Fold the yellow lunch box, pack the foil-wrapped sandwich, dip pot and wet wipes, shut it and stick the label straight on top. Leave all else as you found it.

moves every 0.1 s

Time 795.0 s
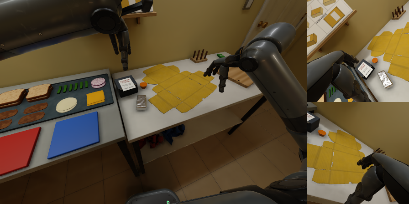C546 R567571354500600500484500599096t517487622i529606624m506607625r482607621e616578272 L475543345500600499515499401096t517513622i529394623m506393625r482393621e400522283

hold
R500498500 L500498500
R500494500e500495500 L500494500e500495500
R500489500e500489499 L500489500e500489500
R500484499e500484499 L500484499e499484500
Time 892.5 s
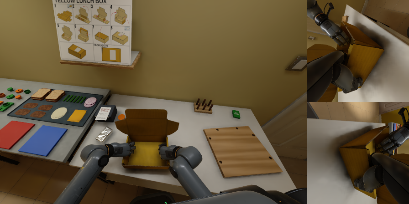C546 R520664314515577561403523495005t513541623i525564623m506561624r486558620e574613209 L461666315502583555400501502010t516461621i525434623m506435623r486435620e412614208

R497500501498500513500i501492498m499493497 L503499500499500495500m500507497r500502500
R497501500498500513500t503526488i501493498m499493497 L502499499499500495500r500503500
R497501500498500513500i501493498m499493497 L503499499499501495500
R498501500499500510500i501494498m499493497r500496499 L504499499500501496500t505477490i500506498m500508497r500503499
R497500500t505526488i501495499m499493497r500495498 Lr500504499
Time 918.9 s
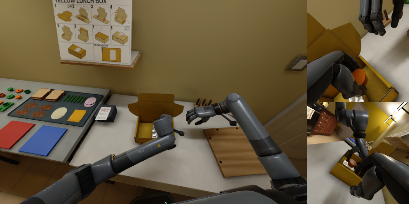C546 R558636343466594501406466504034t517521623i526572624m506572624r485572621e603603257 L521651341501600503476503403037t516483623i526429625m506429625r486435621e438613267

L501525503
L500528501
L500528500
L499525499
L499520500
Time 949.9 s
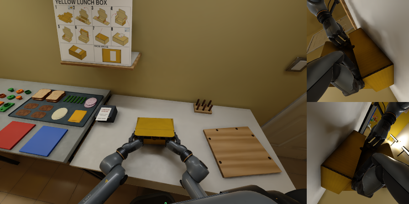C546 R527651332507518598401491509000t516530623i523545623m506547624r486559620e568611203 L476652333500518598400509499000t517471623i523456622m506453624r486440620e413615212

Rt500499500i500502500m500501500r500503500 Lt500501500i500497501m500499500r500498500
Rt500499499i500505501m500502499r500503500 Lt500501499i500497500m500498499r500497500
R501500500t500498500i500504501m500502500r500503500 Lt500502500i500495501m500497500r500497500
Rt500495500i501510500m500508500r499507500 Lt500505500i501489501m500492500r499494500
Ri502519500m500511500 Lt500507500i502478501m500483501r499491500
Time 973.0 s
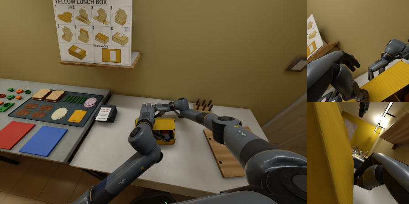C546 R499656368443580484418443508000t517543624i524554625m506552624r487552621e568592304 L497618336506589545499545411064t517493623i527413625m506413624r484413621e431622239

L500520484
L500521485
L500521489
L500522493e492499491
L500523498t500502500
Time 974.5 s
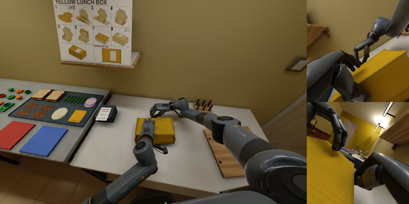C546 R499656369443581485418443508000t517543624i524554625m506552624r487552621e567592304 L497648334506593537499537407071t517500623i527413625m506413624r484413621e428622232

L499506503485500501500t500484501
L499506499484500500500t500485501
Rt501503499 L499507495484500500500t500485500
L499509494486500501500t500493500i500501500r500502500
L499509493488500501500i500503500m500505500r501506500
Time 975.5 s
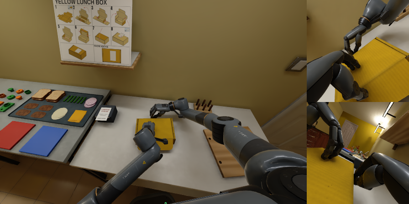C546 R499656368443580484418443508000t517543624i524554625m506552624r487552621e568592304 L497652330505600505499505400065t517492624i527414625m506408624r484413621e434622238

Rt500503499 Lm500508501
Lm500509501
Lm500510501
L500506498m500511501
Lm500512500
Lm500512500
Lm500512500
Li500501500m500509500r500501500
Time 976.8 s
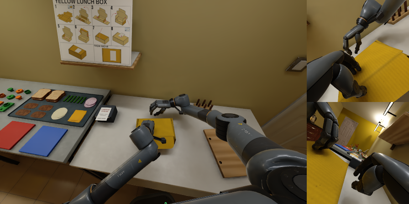C546 R501650372446584490416447508018t517530624i525566625m506563624r486565622e574589304 L495645328505600505489505401039t516483624i526427625m506427625r485427621e428621240

R540461505512507491500m500506500r500504499 L465481480505526503500t500501500i500501500m500501500r500504500
R533468502509505494500i500501500 L468487481504521502500t501493498i500506499m500503499
R514485501504502498500 L484494491t500497500i500502500m500502500
R502499500 L496500500500502500500t501494499i500503500m500502500
Lt501487497i500506498m500504499
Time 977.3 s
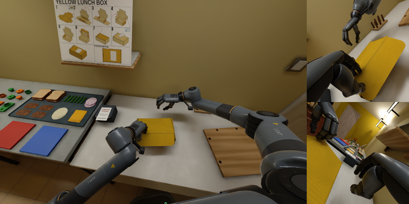C546 R514638375454589504412454508028t517525623i526569624m506569624r485569621e593580300 L484639323504599510462510408028t517476623i525432625m506431624r485431621e411616234

R501501501 Lt500498500i500501500m500501500
L501499499t499503501i500497500m500499500
Lt499507502i500495501
R499499499
hold
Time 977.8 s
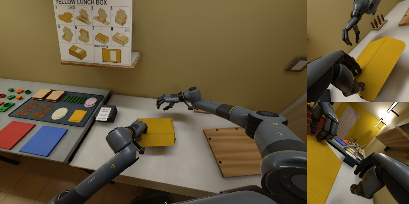C546 R514638375453588504412453508028t517525623i526569624m506569624r485569621e593580300 L484639323504599509462510408027t517475624i526431624m506431624r485431621e411616234

hold
hold
R500499499
R498500499t500503500i500498500m500497500r500497500 L500499500t500503500i500497500m500497500r500497500
R491506499498499501500t500505500i500496500m500495500r500495500 L500495501t500509500i501491500m500491500r499491500
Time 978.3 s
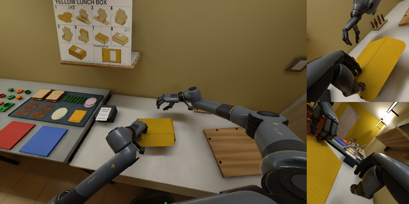C546 R513638375453588504412453508027t517525623i525569624m506568624r485568621e592580300 L484639323504599509462510408029t516476624i526430624m506430624r485430621e411616234

R485511499497498502500i500496500 L500491502t500514500i501487500m500487500r499488500
R483511499496497503500t500504500i500496500m500495500r500495500 L500490503t500517500i502484500m500484500r499484500
R484511499496497503500t500503500i500496500m500495500r500495500 L500490503t500518500i502483500m500483500r499484500
R484510499497497503500t500503500i500496500m500495500r500495500 L500491503t500517500i501486500m500482500r499485500
R486510498497497503500t500503500i500496500m500495500r500495500 L500491502t501516499i502483499m500483500r498482500
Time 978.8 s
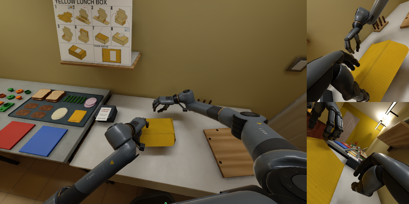C546 R505644374449586496414449507013t517531623i525562624m506560625r486560621e582585303 L484634324504599509462510408078t516500624i528407625m506406625r483407621e411616237

R488510498496497502500t500503500i500496500m500495500r500495500 L501491502t501512498i501487499m500487500r499488500
R489510498496497502500t500503500i500496500m500495500r500495500 L501491502r499493500
R491509498496497503500t500504500i500495500m500495500r500495500 L502492502r500497500
R493509498496498503500t500504500i500495500m500495500r500496500 L502493502
R495508498497498503500t500504500i500495500m500497500 L502493501
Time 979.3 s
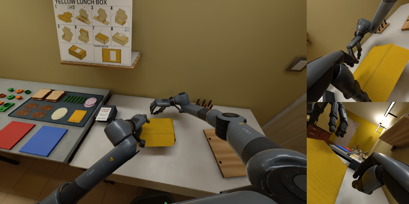C546 R499649372445582486417445506001t517537623i524555625m506553625r487553621e569590305 L485630325504599509462510408096t517512622i529395624m506393625r482393621e412615240

R497507497497497502500t500504500i500496500 L502493501500499500500t500501500
R499506497t500504500 L503494502498494500500
R500506497t500501500m500499500 L505495502496490499500
R501507496t501509497i499494498m500497499 L510495501496488499500
R500506496t502519492i499487495m500494497 L514495501496487499500
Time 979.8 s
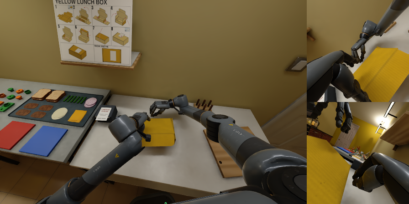C546 R499653371444581483418444505000t517540623i524552625m506551625r487552621e563592305 L488626326504600505474506404096t517513622i529395624m506393625r482393621e419617244

R500505496t502520492i499487495 L516496502495486499500
R500506495t502511496i499492497m500498498 L517496502495486499500
R500506495t501501499i500498499m500500499 L518496501495486500500e525500518
R500504495t501500499i500499499m500501500 L517497501495488500500e518497520
R500501497500500501500t500500499 L510498501497493500500e509497512
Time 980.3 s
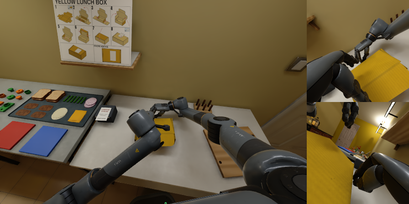C546 R498656368444581483418444505000t516541623i524552625m506550624r487552621e564593304 L497624326505600497500497400096t517513622i529395624m506393625r482393621e432618253

Rm500499500 Le502499504
Rm500499500
hold
hold
L501500500
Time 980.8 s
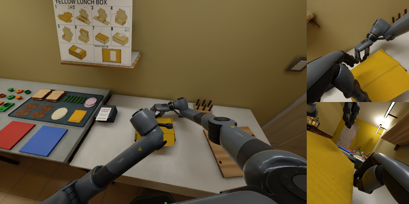C546 R498656368443580483418443505000t516540622i524552624m506550624r487552621e564593304 L498624326505600496502496400096t517513622i529395624m506393625r482393621e433618255

R501501501t501502500i500498500
hold
R500500500
Rt501503500i500497499
hold
hold
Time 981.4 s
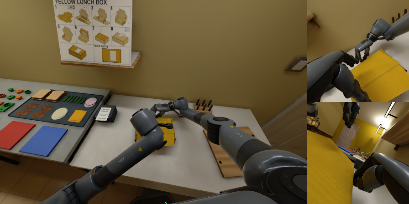C546 R499656368443580483418443505000t517540623i524551625m506550624r487552621e563594304 L498624326505600496502496400096t517513622i529395624m506393625r482393621e433618255

R499500499 L500513494508500500500
R497499497 L499532484521500500500
R496498495t500502499i500498499 L499540479527500500500
L500537482525500500500
L501531490516501500500e482497480
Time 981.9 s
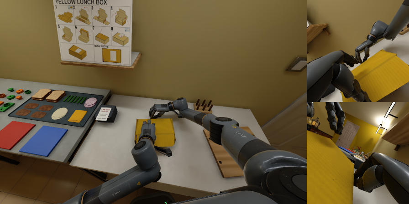C546 R498656367443581483418443505000t517540623i524552625m506550624r487552621e566593304 L498638321504595530503530405096t517513622i529395624m506393625r482393621e421619238

L502527498507501500500
L501520504503500500500
L500514505503500500500
L500509505506501500500
Rt501503499i500497499 L499507506508501500500
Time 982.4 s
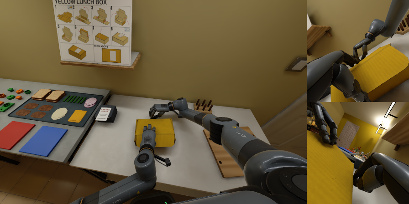C546 R498656367443580483418443505000t516540623i524552625m506550624r487552621e566593303 L498648322504591541501540409096t517513622i529395624m506393625r482393621e418619236

L499503507506500500500
L500499508501500500500
L500493509497500500500
Rt500502499i500498499 L500489509494499500500t499498501
L499488509492499499500
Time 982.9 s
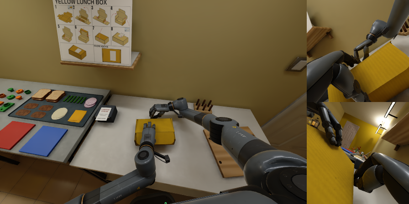C546 R498656367443580483418443505000t517540623i524552625m506550624r487552621e566593303 L498647327504591541502541409096t517515621i529395624m506393625r482393621e419619238

L499489510491500500500t500497501
L499490511490500500500t500496501
Rt501503500i500497499 L499493511489500500500e507498517
L500495511492500500500
L500495510498500500500t500496501
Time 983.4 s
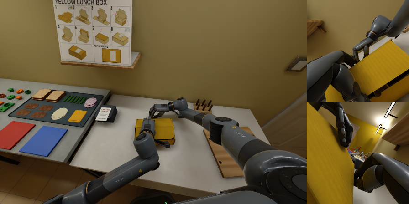C546 R498656367443580483418443505000t517541623i524552625m506550624r487552621e566593303 L497643332505597524502523403096t517514621i529395624m506393625r482393621e422618245

L499495510502500500500
L499495509504500500500
Rt500502499i500498499 L500495509506500500500
L500496510506500500500t500497501
L500498508504500500500
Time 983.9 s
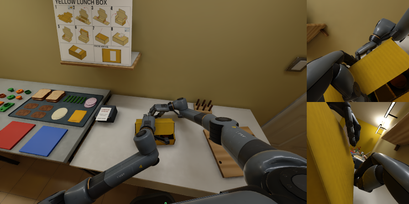C546 R498656367443580483418443505000t516541623i524552624m506550624r487552621e566593304 L497640337505595530501530405096t517513621i529395624m506393625r482393621e423618248

hold
L500500501501500500500
hold
Lt500496501
Ri500497500 Lt500495501
hold
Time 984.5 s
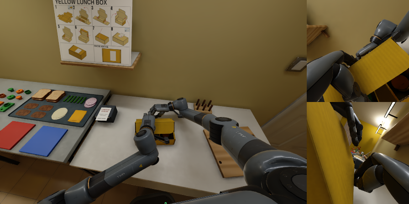C546 R498656367443580483418443505000t516541623i524552625m506550624r487552621e566593304 L497640338505595532501532405096t517512622i529395624m506393625r482393621e423618248

Rt501503499i500497499 Lt501496501
hold
Lt501498500
hold
Rt500502499i500498499
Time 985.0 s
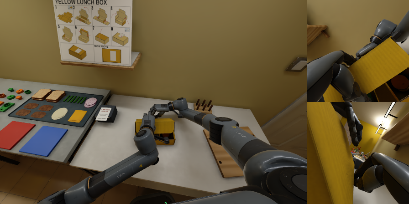C546 R498656367443580483418443505000t517541623i524551625m506550624r487552621e566593304 L497640338505595532501532405096t518509622i529395624m506393625r482393621e423618248

Lt500498501
hold
hold
hold
hold
Lt500497500
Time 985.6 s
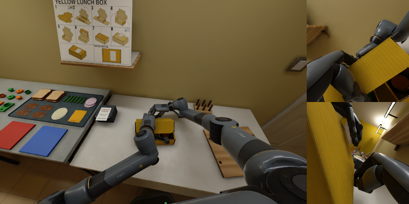C546 R498656367443580483418443505000t516540623i524551624m506550624r487552621e566593304 L497640338505595532501532405096t517510622i529395624m506393625r482393621e423618248

Rt501503500 Lt500498500
Lt500498500
hold
Ri500497499
hold
Ri500498499
Rt500502499
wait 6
Ri500497500
hold
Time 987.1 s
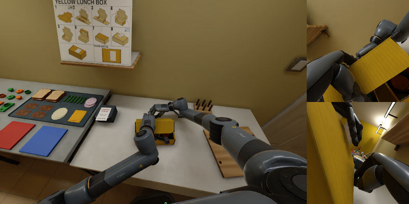C546 R498656367443580483418443505000t516541623i524552625m506550624r487552621e566593303 L497640338505595532501532405096t517509622i529395624m506393625r482393621e423618248

Rt501503499i500497499
hold
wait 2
Rt500502499i500498499
Lt501499500
hold
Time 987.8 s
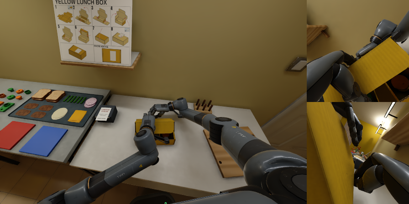C546 R498656367443580483418443505000t516540623i524552624m506550624r487552621e566593303 L497640338505595532501532405096t518509622i529395624m506393625r482393621e423618248

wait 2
Rt501503500
hold
Lt500499501
Ri500497499
hold
Ri500498500 Lt500498500
hold
Ri500498499
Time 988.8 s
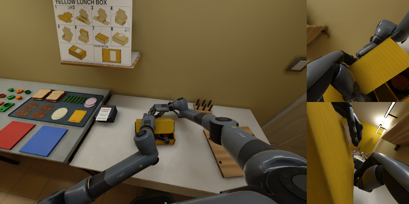C546 R498656367443580483418443505000t517541623i524552625m506550624r487552621e566593303 L497640338505595532501532405096t518510622i529395624m506393625r482393621e422618248

Lt499498501
Rt500502499
hold
Lt500498500
hold
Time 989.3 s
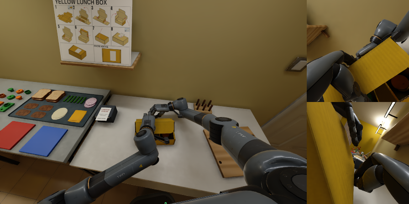C546 R498656367443580483418443505000t516540623i524552625m506550624r487552621e566593303 L497640338505595532501532405096t517510622i529395624m506393625r482393621e423618248

hold
Rt501503499i500497499
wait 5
Ri500498500
hold
Rt500502499i500498499
hold
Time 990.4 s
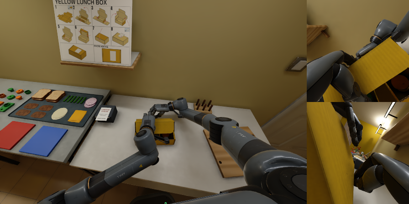C546 R498656367443580483418443505000t516540623i524551625m506550624r487552621e566593304 L497640338505595532501532405096t517509622i529395624m506393625r482393621e422618248

hold
hold
hold
Rt501503500i500497499
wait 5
Ri500498500
hold
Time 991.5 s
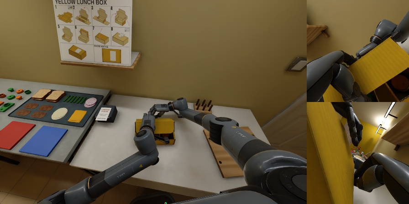C546 R498656367443580483418443505000t517541623i524552625m506550624r487552621e566593303 L497640338505595532501532405096t517509622i529395624m506393625r482393621e423618248

Ri500498499
hold
hold
Rt500502499
hold
hold
Lt500499501
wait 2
Rt501503499i500497499
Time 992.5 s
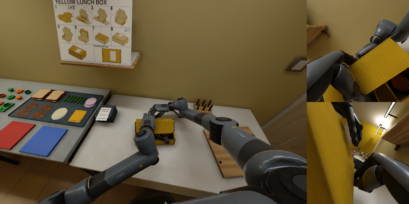C546 R498656367443580483418443505000t516540623i524552625m506550624r487552621e566593303 L497640338505595532501532405096t517511622i529395624m506393625r482393621e423618248

L500501501501500500500t501497500
L499502504507500500500
L499503506513499500500
L500503506515499500500
Ri500498499 L501503506516500501500e494499498
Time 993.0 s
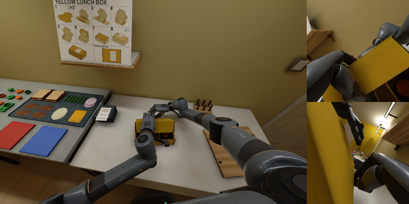C546 R498656367443580483418443505000t516540623i524551625m506550624r487552621e566593304 L497640340504589546503546411096t518509622i529395624m506393625r482393621e421618246

L500502507517500501500
L500501508517500500500t499499501
L500501508516501500500
L500499509516501500500
L500498509516500500500
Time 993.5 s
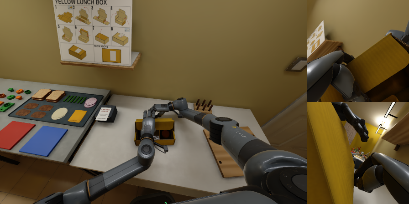C546 R498656367443580483418443505000t517541623i524552624m506550624r487552621e566593304 L497639345503571571502571429096t517510622i529395624m506393625r482393621e420617247

L500497509516500500500t500498500
L500497506510500500500
L500499502
L500500500501500500500
Li500498499
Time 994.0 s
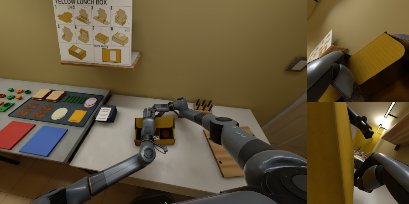C546 R498656367443580483418443505000t517541623i524552624m506550624r487552621e566593303 L497638348503559581502581441096t517508622i529395624m506393625r482393621e420616249

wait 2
Li500497499
Li500496498
hold
Li500497499
hold
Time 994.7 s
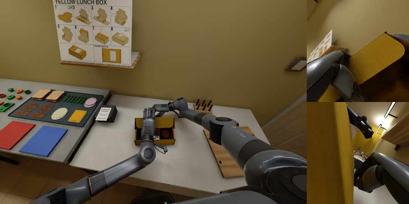C546 R498656367443580483418443505000t517541623i524552624m506550624r487552621e566593303 L497638348503559581502581441096t517509622i529395624m506393625r482393621e420616249

hold
hold
Li500501500
Li500502501
hold
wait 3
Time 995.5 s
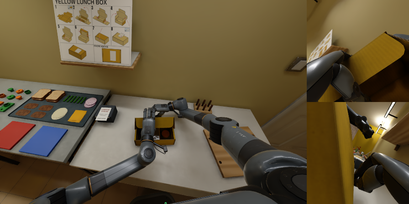C546 R498656367443580483418443505000t517541623i524552624m506550624r487552621e566593303 L497638348503559581502581441096t517508622i529393623m506393625r482393621e420616249

hold
Rt500502500 Li500501500
hold
Rt500502499
Li500499500
hold
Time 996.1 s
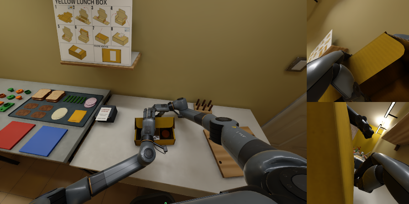C546 R498656367443580483418443505000t516540623i524552624m506550624r487552621e566593303 L497638348503559581502581441096t517508622i529393623m506393625r482393621e420616249

hold
hold
Rt501503500
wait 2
Ri500497499
hold
Li500501500
Lt501500500
hold
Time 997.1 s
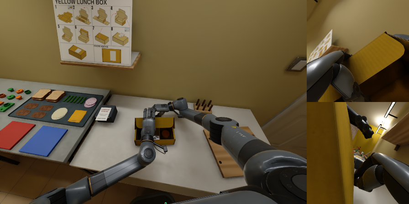C546 R498656367443580483418443505000t516541623i524552624m506550624r487552621e566593303 L497638348503559581502581441096t518508622i529395624m506393625r482393621e420616249

Li500499500
hold
Ri500498500
hold
Lt500499500
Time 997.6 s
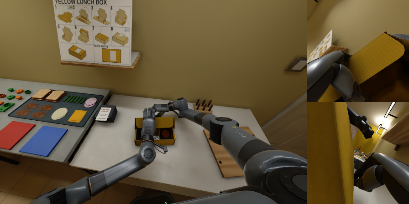C546 R498656367443580483418443505000t517541623i524552625m506550624r487552621e566593303 L497638348503559581502581441096t518509622i529394623m506393625r482393621e420616249

hold
Lt499500500
Ri500498499
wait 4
Li500501500
hold
hold
Li500499500
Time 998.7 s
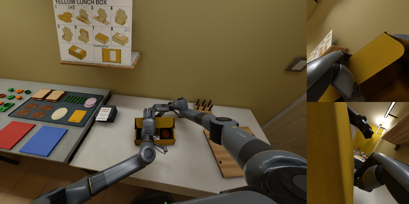C546 R498656367443580483418443505000t516541623i524552625m506550624r487552621e566593303 L497638348503559581502581441096t517509622i529395623m506393625r482393621e420616249

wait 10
Rt500502499
Lt501500500
hold
hold
hold
Rt501503499i500497499 Li500501500
hold
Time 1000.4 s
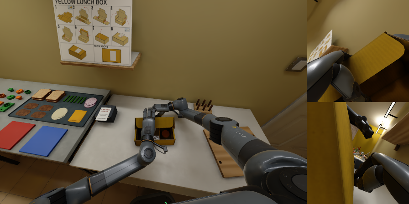C546 R498656367443580483418443505000t516540623i524551625m506550624r487552621e566593303 L497638348503559581502581441096t518509622i529395624m506393625r482393621e420616249

Lt500499500
Li500499500
Lt499500500
hold
Ri500498499
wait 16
Rt500502499 Lt501500500i500501500
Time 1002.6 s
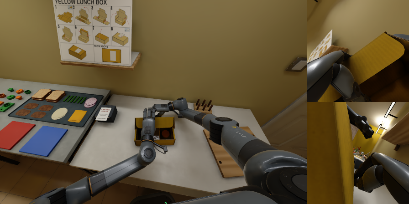C546 R498656367443580483418443505000t516541623i524552625m506550624r487552621e566593303 L497638348503559581502581441096t517509622i529394623m506393625r482393621e420616249

hold
hold
Li500499500
hold
Rt501503500
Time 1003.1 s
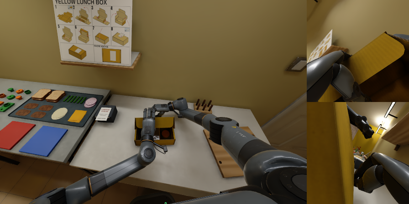C546 R498656367443580483418443505000t516540623i524552624m506550624r487552621e566593303 L497638348503559581502581441096t518508622i529394623m506393625r482393621e420616249

Lt499500500
hold
Ri500497499
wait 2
L499497506511500501500
L499494510521500501500
L500496509522501500500
L501498506518501500500
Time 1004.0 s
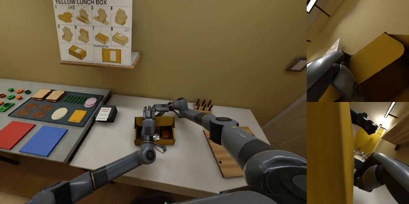C546 R498656367443580483418443505000t516541623i524552625m506550624r487552621e566593303 L497636351503539592501592461096t517509622i529394623m506393625r482393621e422615255

hold
Ri500498500 L500500500499500500500
L500503497488500500500
L500504494480500500500e491503485
Ri500497499 L500505490476500500500e493504482
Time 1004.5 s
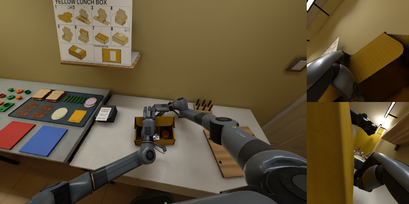C546 R498656367443580483418443505000t516540623i524552625m506550624r487552621e566593304 L497636350503548588501588452096t517509622i529393623m506393625r482393621e420615253

L500506488476500500500t501500500e497506480
L500507485476499500500e501507480
Ri500498499 L500507482476499500500e504506483
L500506482476500500500e505505487
L500503484476499500500i500502501e507504493
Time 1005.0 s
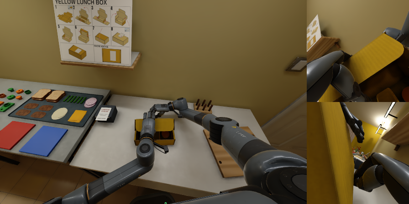C546 R498656367443580483418443505000t516540624i524551625m506550624r487552621e566593304 L497641340504582557502557418096t518509622i529393623m506393625r482393621e421618243

L500498486476499499500e509503500
L500492488476500499500
L501484490475500500500t499499500
L501479492477500500500t499503501i500499500
L502485495486501500500t499504501
